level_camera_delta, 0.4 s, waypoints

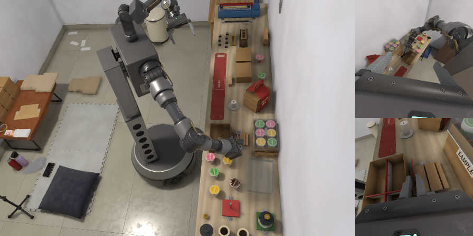R 142 1587 932, 10 62 78, 99 0 -13, 12. L -105 1083 1293, 32 50 -81, -95 11 -30, 110. Camera 2461, -11 81 57, 99 13 0

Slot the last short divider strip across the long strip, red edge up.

R501513501500500500500 L500500500
